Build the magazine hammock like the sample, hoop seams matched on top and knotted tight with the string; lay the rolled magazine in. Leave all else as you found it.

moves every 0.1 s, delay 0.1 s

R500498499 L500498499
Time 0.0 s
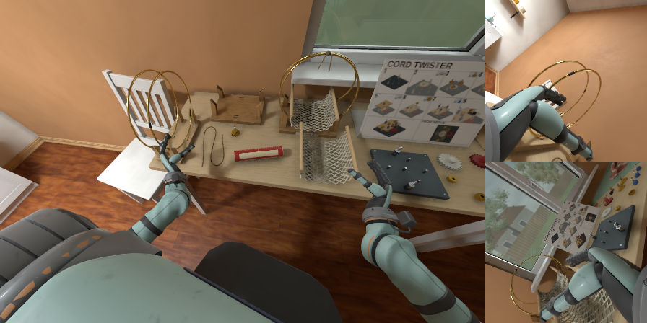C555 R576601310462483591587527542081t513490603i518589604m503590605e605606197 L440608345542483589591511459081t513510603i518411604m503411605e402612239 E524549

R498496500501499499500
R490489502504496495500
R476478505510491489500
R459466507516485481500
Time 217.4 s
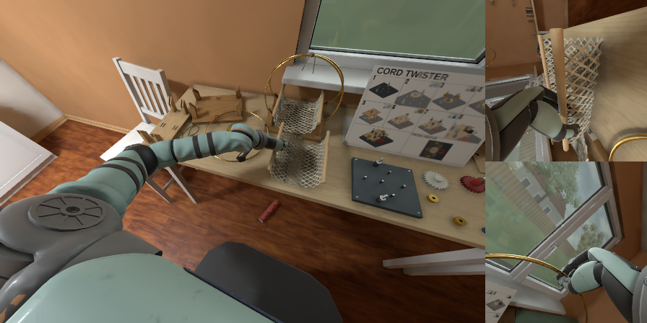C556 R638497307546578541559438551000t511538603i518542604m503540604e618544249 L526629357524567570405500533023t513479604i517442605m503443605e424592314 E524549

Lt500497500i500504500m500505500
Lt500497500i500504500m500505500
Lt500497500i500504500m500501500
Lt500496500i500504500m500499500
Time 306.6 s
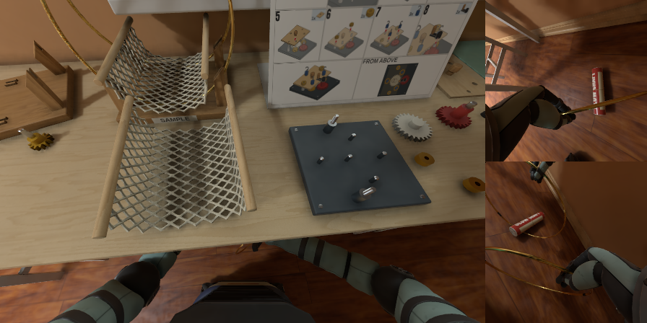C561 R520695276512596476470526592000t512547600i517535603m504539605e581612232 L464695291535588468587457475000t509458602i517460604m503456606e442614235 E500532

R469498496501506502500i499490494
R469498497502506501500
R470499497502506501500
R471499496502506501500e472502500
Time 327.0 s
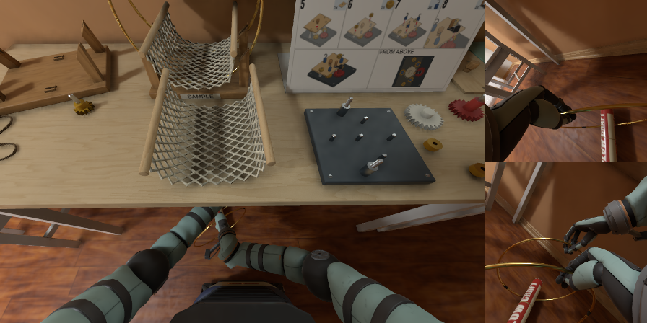C561 R473693284477595521482475595000t511548599i517535602m503538605e544611240 L466690307512599493589486457000t509458602i518460604m503456606e447612241 E500532

hold
hold
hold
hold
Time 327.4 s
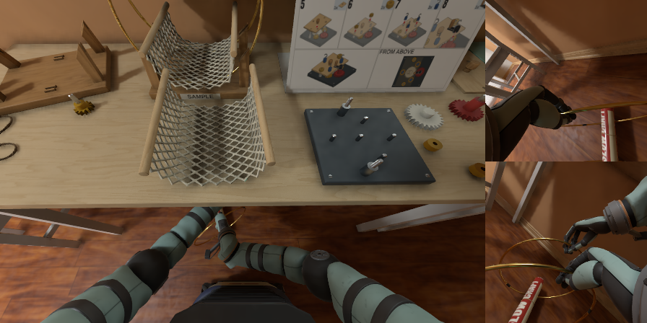C561 R473693284477595521482475595000t511548599i517535602m503538605e544611240 L466690307512599493589486457000t509458602i518460604m503456606e447612241 E500532

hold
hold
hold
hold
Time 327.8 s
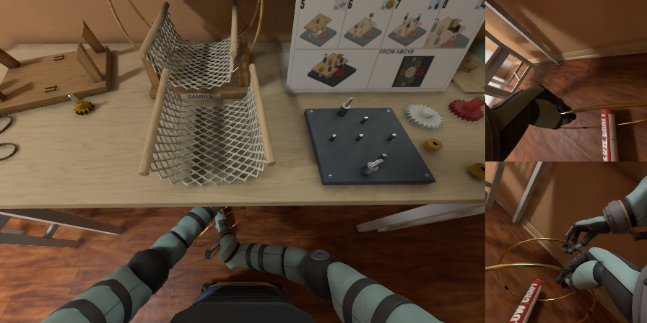C561 R473693284477595521482475595000t511548599i517535602m503538605e544611240 L466690307512599493589486457000t509458602i518460604m503456606e447612241 E500532

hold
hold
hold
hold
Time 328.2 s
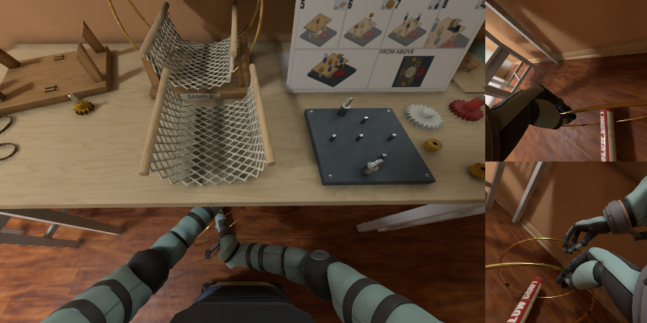C561 R473693284477595521482475595000t511548599i517535602m503538605e544611240 L466690307512599493589486457000t509458602i518460604m503456606e447612241 E500532

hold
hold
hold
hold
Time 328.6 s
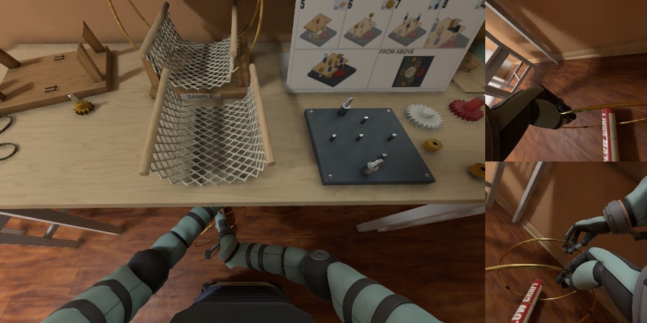C561 R473693284477595521482475595000t511548599i517535602m503538605e544611240 L466690307512599493589486457000t509458602i518460604m503456606e447612241 E500532

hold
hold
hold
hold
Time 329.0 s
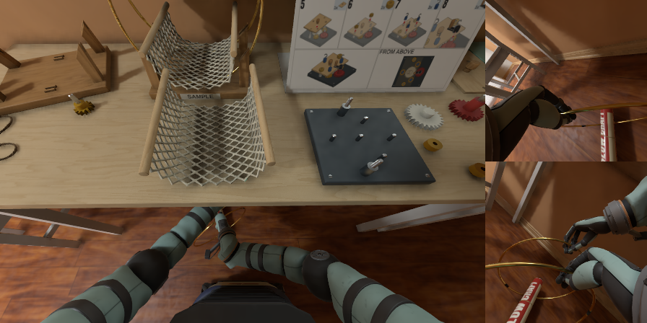C561 R473693284477595521482475595000t511548599i517535602m503538605e544611240 L466690307512599493589486457000t509458602i518460604m503456606e447612241 E500532

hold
Li499506497
hold
B499501500
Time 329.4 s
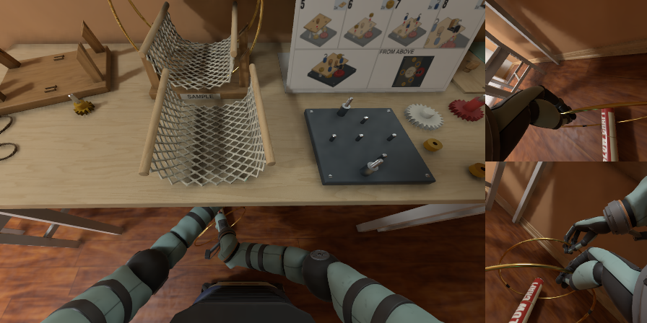C561 R473693284477595521482475595000t511548599i517535602m503538605e544611240 L466690307512599493589486457000t509458602i518460604m503456606e447612241 E500532

Lt499490495i499505498
B498501500
B498502499
B497503499
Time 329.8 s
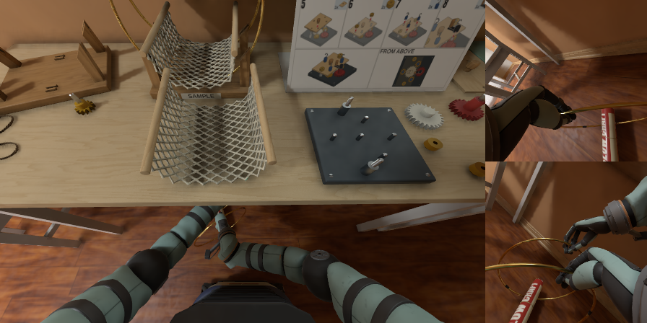C561 R473693284477595521482475595000t511548599i517535602m503538605e544611240 L466690307512599493589486457000t509458602i518460604m503456606e447611241 E500532

B497503499
B496503499
B496503499
B495504499
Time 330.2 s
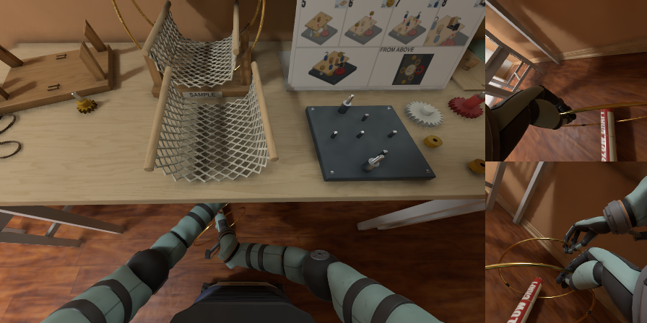C561 R473693284477595521482475595000t511548599i517535602m503538605e544611240 L466690307512599493589486457000t509458602i518460604m503456606e447611241 E500532

B495504499
B494505499
B494505499
B494506498
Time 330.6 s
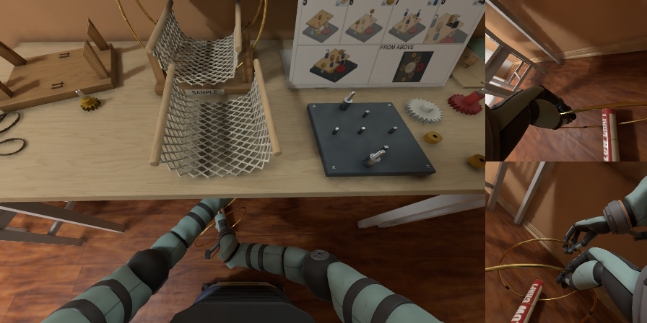C561 R473693284477595521482475595000t511548599i517535602m503538605e544611240 L466690307512599493589486457000t509458602i518460604m503456606e447611241 E500532

B493506498
B492506498
B492507499
B492507498
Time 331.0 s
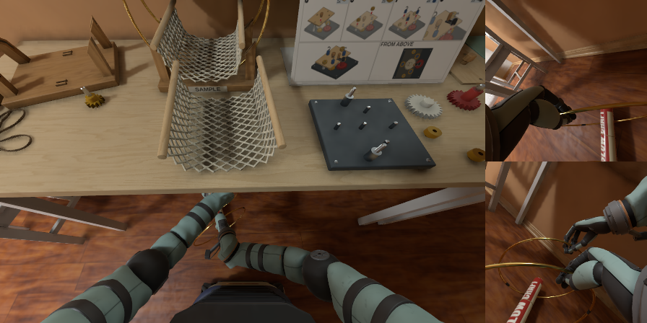C561 R473693284477595521482475595000t511548599i517535602m503538605e544611240 L466690307512599493589486457000t509458602i518460604m503456606e447612242 E500532

B492507498
B491508498
B490508498
B490508498
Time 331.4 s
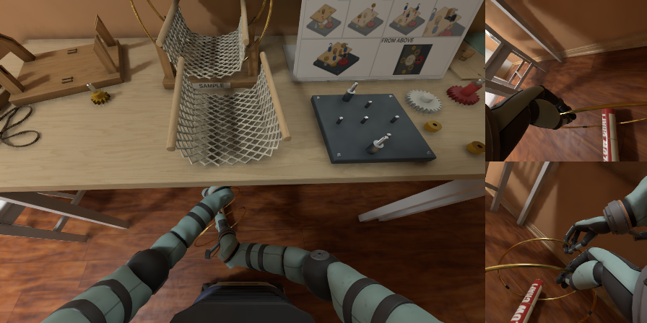C561 R473693284477595521482475595000t511548599i517535602m503538605e544611240 L466690307512599493589486457000t509458602i518460604m503456606e447611242 E500532

B490509498
B490509497
B490509497
B489510498
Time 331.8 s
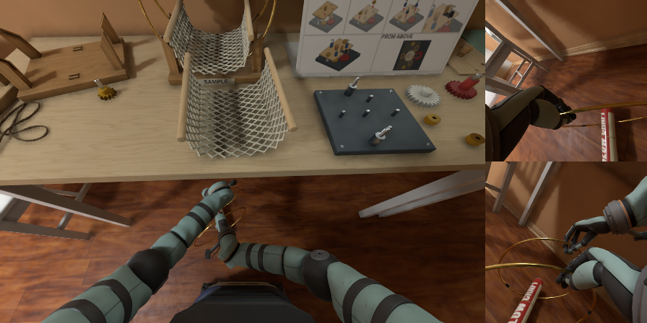C561 R473693284477595521482475595000t511548599i517535602m503538605e544611240 L466690307512599493589486457000t509458602i518460604m503456606e448612242 E500532

B488510498
B488510497
Lt500490496 B488510497
B488510497
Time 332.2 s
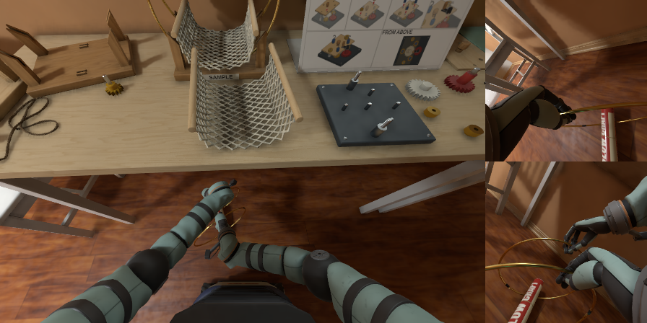C561 R473693284477595521482475595000t511548599i517535602m503538605e544611240 L466690307512599493589486457000t509458602i518460604m503456606e447612242 E500532

B488510497
B488511497
B488511497
B487511497
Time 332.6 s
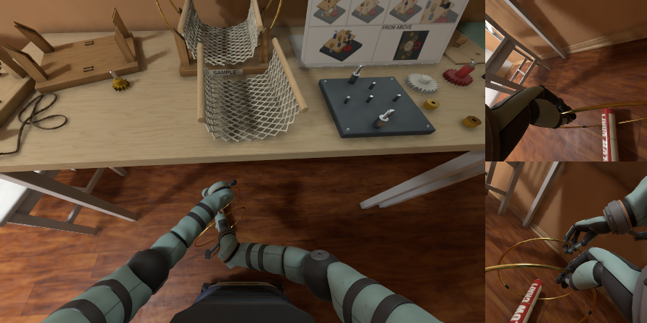C561 R473693284477595521482475595000t511548599i517535602m503538605e544611240 L466690307512599493589486457000t510457603i518460604m503456606e447612242 E500532

B487511497
B487511497
B487511497
B487512497
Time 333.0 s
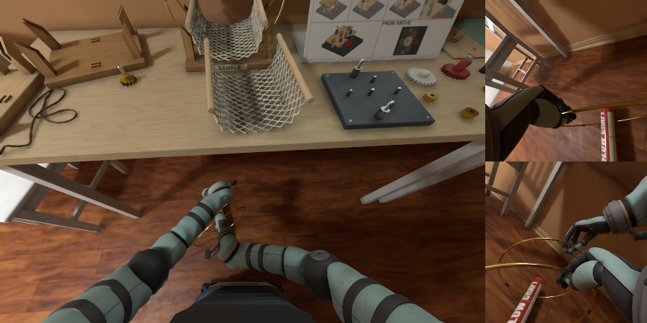C561 R473693284477595521482475595000t511548599i517535602m503538605e544611240 L466690307512599493589486457000t510457603i518460604m503456606e448612242 E500532

B487512497
B487511497
B487511497
B487511497
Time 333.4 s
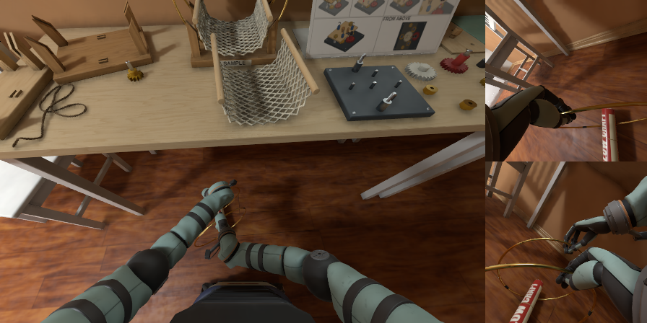C561 R473693284477595521482475595000t511548599i517535602m503538605e544611240 L466690307512599493589486457000t510457603i518460604m503456606e447612241 E500532

B487511497
B487511497
B487512497
B487512497
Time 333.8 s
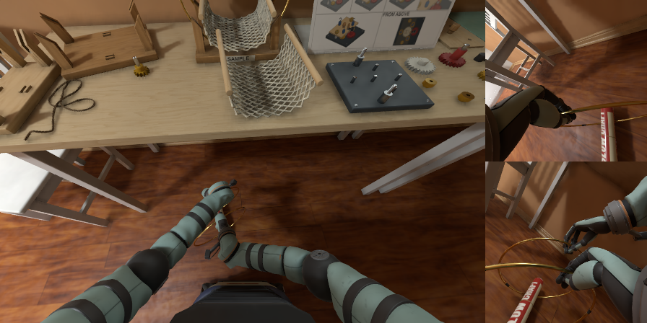C561 R473693284477595521482475595000t511548599i517535602m503538605e544611240 L466690307512599493589486457000t510457603i518460604m503456606e448612242 E500532

B487511497
B487510497
B487511497
B488511498
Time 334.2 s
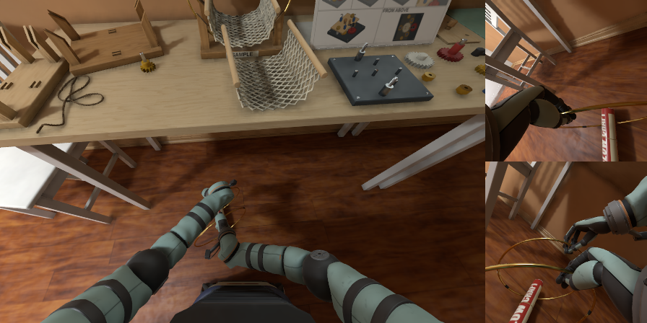C561 R473693284477595521482475595000t511548599i517535602m503538605e544611240 L466690307512599493589486457000t510457603i518460604m503456606e447612242 E500532

B488510498
B488510497
B488510497
B489510497
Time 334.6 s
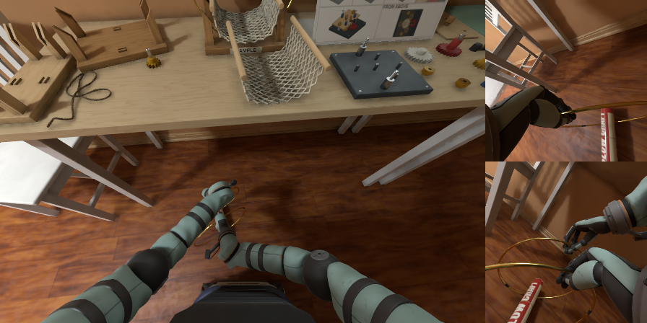C561 R473693284477595521482475595000t511548599i517535602m503538604e544611240 L466690307512599493589486457000t510457603i518460604m503456606e447612242 E500532

B489510497
Ri499491495 B489510498
B489509498
B490509498
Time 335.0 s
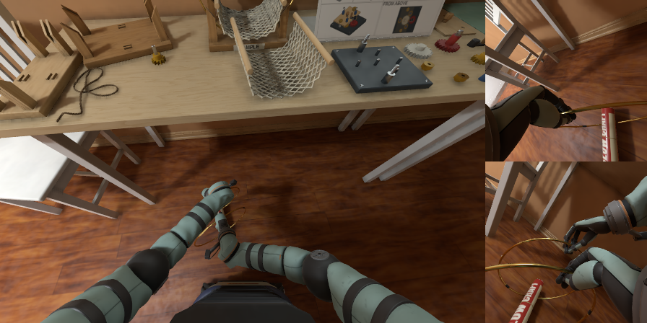C561 R473693284477595521482475595000t511548599i517535602m503538604e544611240 L466690307512599493589486457000t510457603i518460604m503456606e448612242 E500532

Lt500490495 B490509497
B490508497
B491508498
B491508498
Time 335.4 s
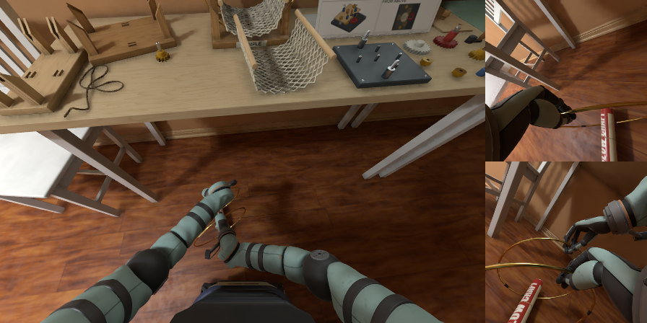C561 R473693284477595521482475595000t511548599i517535602m503538604e544611240 L466690307512599493589486457000t510457602i518460604m503456606e448612242 E500532

B491507498
B492507498
B492507499
B493506499
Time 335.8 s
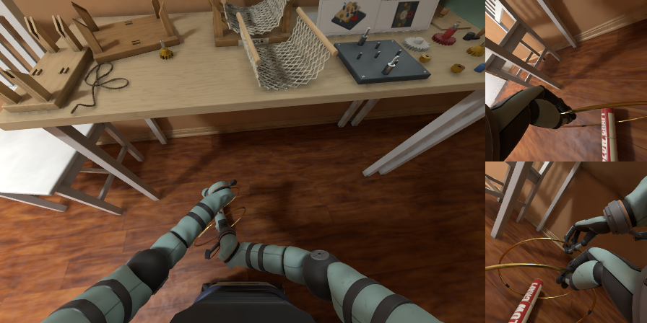C561 R473693284477595521482475595000t511548599i517535602m503538604e544611240 L466690307512599493589486457000t510457602i518460604m503456606e447612242 E500532

B493506498
B494506498
B494505499
B494504499
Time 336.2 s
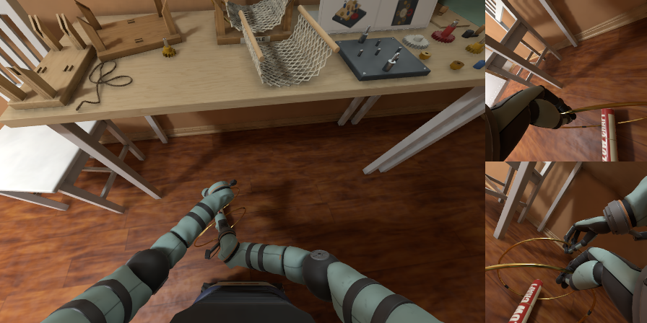C561 R473693284477595521482475595000t511548599i517535602m503538604e544611240 L466690307512599493589486457000t510457602i518460604m503456606e447612241 E500532

B495504499
B496504499
B496504499
B496503499
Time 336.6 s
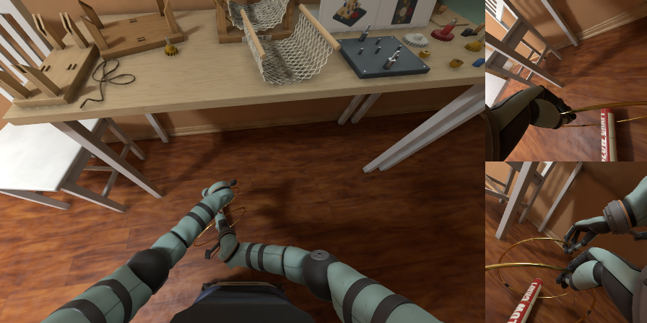C561 R473693284477595521482475595000t511548599i517535602m503538604e544611240 L466690307512599493589486457000t510457602i518460604m503456606e447612241 E500532

B497503499
B497502499
B498502499
B499501500
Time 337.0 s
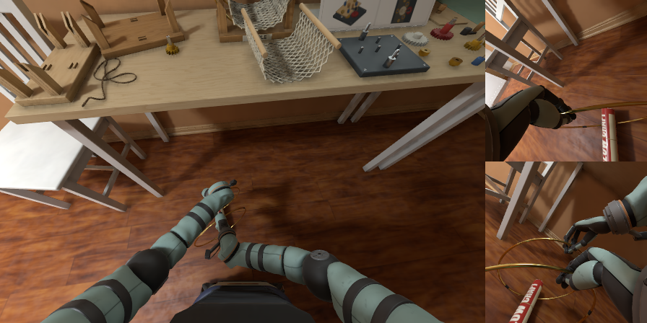C561 R473693284477595521482475595000t511548599i517535602m503538604e544611240 L466690307512599493589486457000t510457602i518460604m503456606e447611241 E500532

B499501500
hold
hold
hold
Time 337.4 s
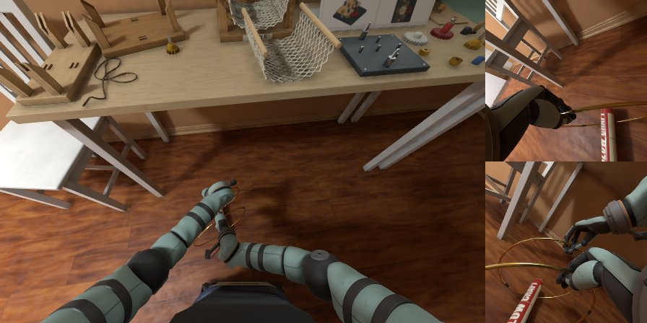C561 R473693284477595521482475595000t511548599i517535602m503538604e544611240 L466690307512599493589486457000t510457602i518460604m503456606e447612241 E500532

hold
hold
hold
hold
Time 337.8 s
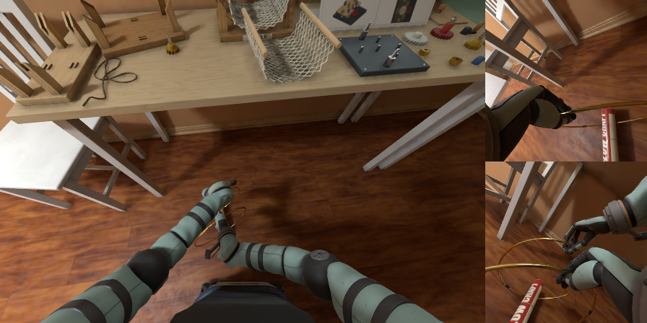C561 R473693284477595521482475595000t511548599i517535602m503538604e544611240 L466690307512599493589486457000t510457602i518460604m503456606e447612241 E500532

hold
hold
hold
hold
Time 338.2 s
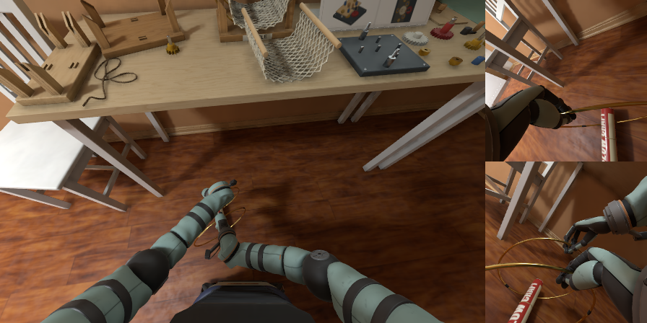C561 R473693284477595521482475595000t511548599i517535602m503538604e544611240 L466690307512599493589486457000t510457602i518460604m503456606e447612241 E500532

hold
hold
hold
hold
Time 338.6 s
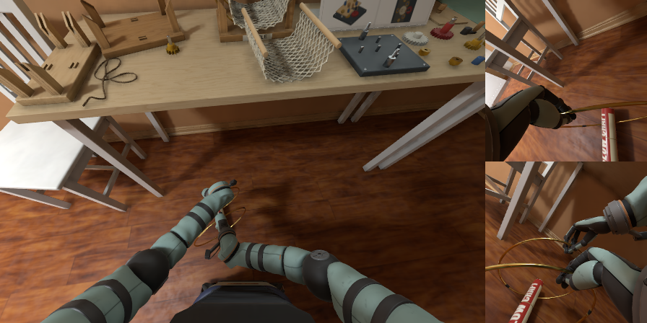C561 R473693284477595521482475595000t511548599i517535602m503538604e544611240 L466690307512599493589486457000t510457602i518460604m503456606e447612241 E500532

Lt499490495
hold
hold
hold
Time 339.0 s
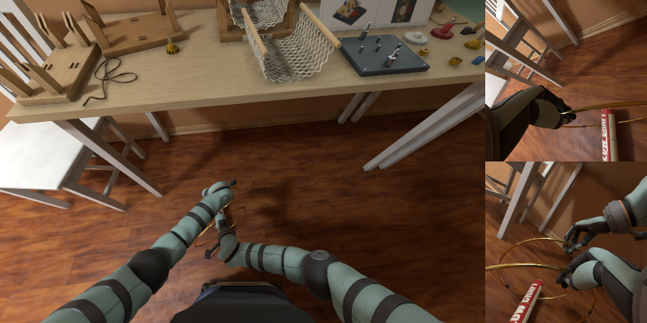C561 R473693284477595521482475595000t511548599i517535602m503538604e544611240 L466690307512599493589486457000t510457602i518460604m503456606e447612241 E500532

hold
hold
hold
hold
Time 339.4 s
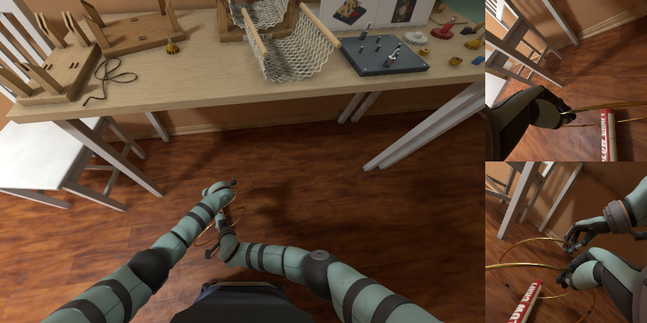C561 R473693284477595521482475595000t511548599i517535602m503538604e544611240 L466690307512599493589486457000t510458602i518460604m503456606e447612241 E500532

hold
hold
hold
R500496499
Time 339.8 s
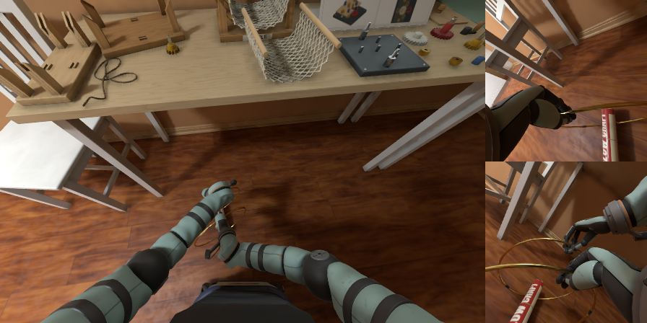C561 R473693284477595521482475595000t511548599i517535602m503538604e544611240 L466690307512599493589486457000t510458602i518460604m503456606e447612241 E500532

L499496499
R500495499 L499494499
R499493499 L499492499
R499491499500499500500 L498491498501499500500
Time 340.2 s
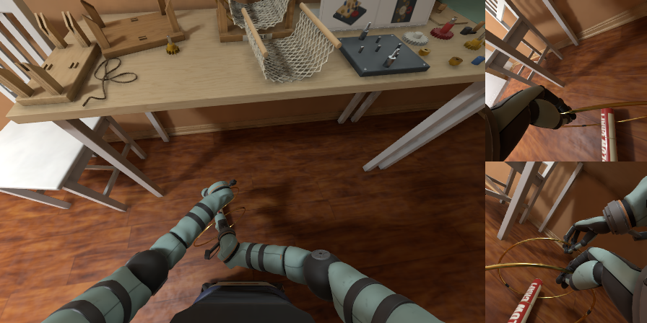C561 R473693284477595521482475595000t511548599i517535602m503538604e544611240 L466690307512599493589486457000t510458602i518460604m503456606e447612241 E500532

R499489499 L497489498
R498487499501499501500 L497487498501499501500
R497485498501499501500 L497485498
R497482497 L496482497501498501500
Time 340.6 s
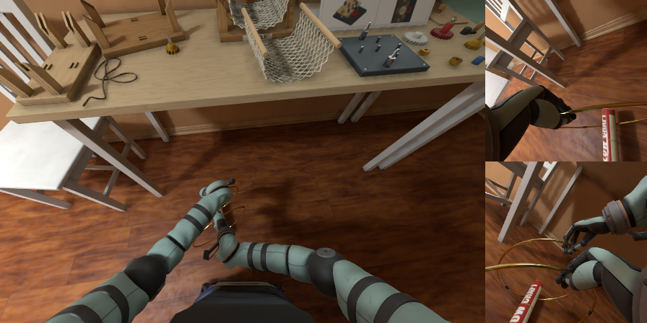C561 R472688284476595521481474595000t511548599i517535602m503538604e547611241 L465685307512599494590487458000t510458602i518460604m503456606e445613238 E500532

R497480497500498500500 L494479496
R496478497501497500500 L494477497501498501500
R496477498501498501500e508497508 L494477497501498501500
R495476497501498501500 L494476496501498501500
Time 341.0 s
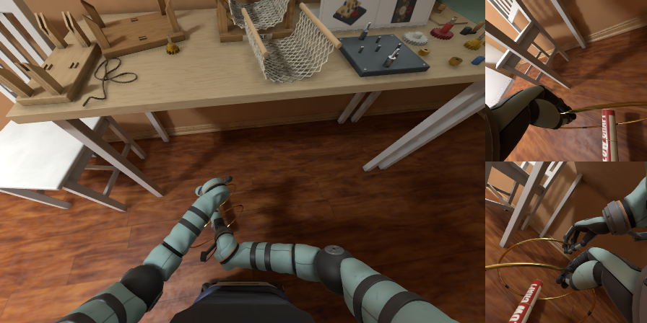C561 R470680283475595521478473594000t511548599i517535602m503538604e552611242 L462677306511599496591488460000t510457602i518460604m503456606e444615233 E500532

R495476497501498500500 L494476496501498501500
R495476497501498501500 L494476496501498501500e499502495
R495476498501498501500 L494476496501498502500e499501496
R496478498500498500500 L494477497501498502500
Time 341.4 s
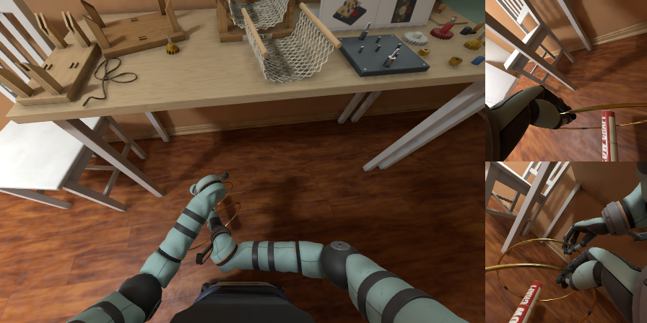C561 R468672282474594521476472593000t511548599i517535602m503538604e555610244 L460669304510599497592489463000t510457602i518460604m503456606e444616229 E500532

R496479497500498500500 L495479497501498501500
R497481497 L496482497
R497484498501499501500e501497506 L496484498501499501500
R498487499 L497486498
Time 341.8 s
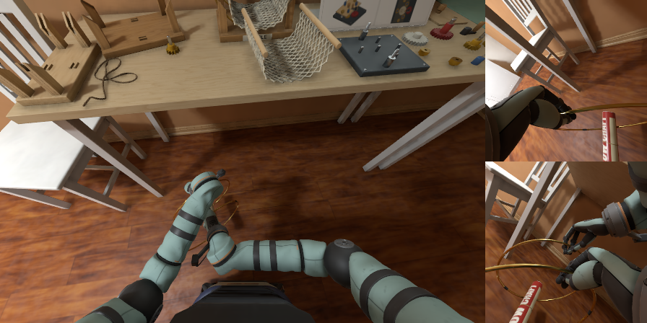C561 R466663281473594521473472592000t511548599i517535602m503538604e557610245 L457661303509600499593491465000t510457602i518460604m503456606e445617226 E500532

R498489499500499500500 L498489498500499501500
R499491499500499500500 L498491498500499501500
R499492499 L499492499
R499494499 L499494499
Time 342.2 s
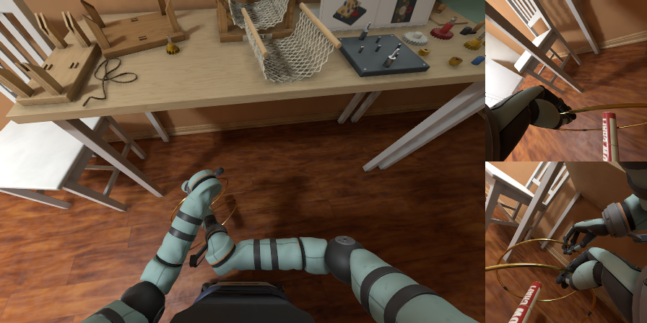C561 R465659281472594521472471592000t511548599i517535602m503538604e557609247 L456656303508600500594492466000t510457602i518460604m503456606e446617225 E500532

hold
R500497499 L500497499
hold
hold
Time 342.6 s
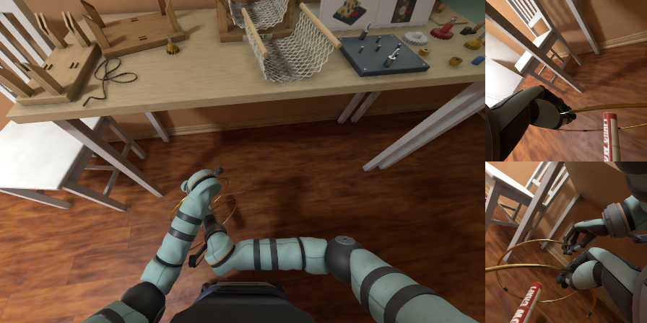C561 R465658281472594521472471592000t511548599i517535602m503538604e557609247 L456656303508600499594492466000t510457602i518460604m503456606e446617225 E500532

L500497500
hold
hold
L500497499
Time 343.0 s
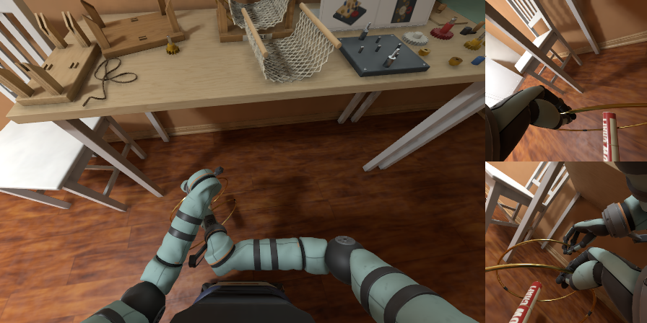C561 R465658281472594521472471592000t511548599i517535602m503538604e557609247 L456655303508600499594492466000t510457602i518460604m503456606e446617225 E500532

hold
hold
R500497499
R500496499 L500496499
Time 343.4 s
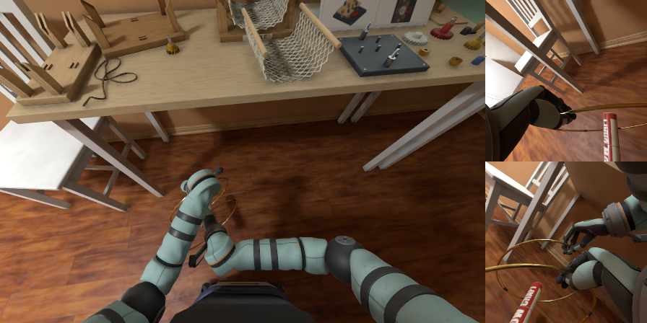C561 R465658281472594521472471592000t511548599i517535602m503538604e557609247 L456655303508600500594492466000t510457602i518460604m503456606e446617225 E500532

hold
R501496499 L500496500e498497503
L501496500e498496503
R500496499 L501495499e499496502
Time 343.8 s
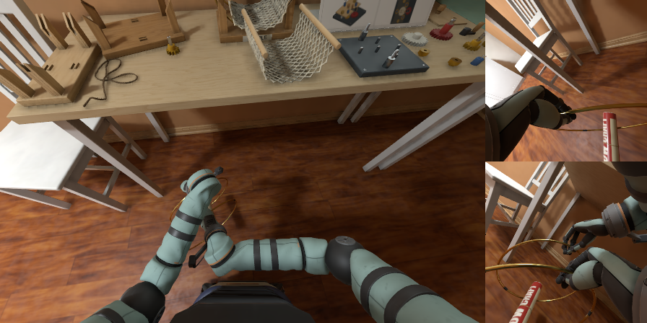C560 R465658281472594521472471592000t511548599i517535602m503538604e557609247 L456655303508600500594493466000t510457602i518460604m503456606e446618226 E500532

R500496499 L500496499e499497502
R501496500 L500496499e499496502
R501496500 L500495499501500500500e499496502
R500495499 L500495499e500496502
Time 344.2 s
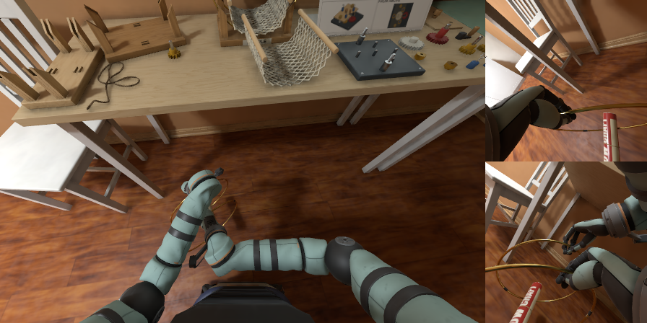C560 R465659282472594521472471592000t511548599i517535602m503538604e557609248 L456656304508600500594493466000t510457602i518460604m503456606e445618227 E500532

R500495499 L500495499e500496502
R501495500 L500494500e500496503
R501495500 L500494500e500495503
R500495499t505512493 L500494499e500495503
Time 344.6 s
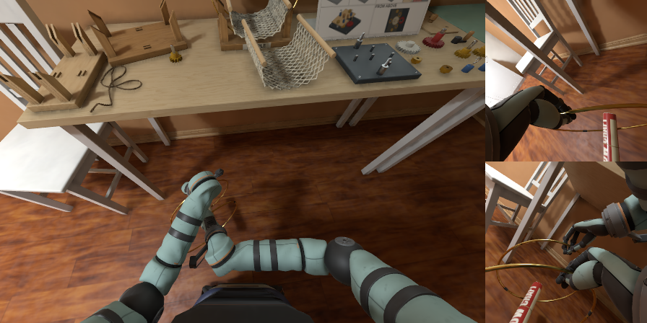C559 R465660283472594521472471592000t511548599i517535602m503538604e557609249 L456657305508600500594493466000t510457602i518460604m503456606e445618227 E500532

R500494499 L500494499e500494502
R501494499 L500494499e500494503
R501494499 L501494499e499494503
R500494499 L501494499e499494503
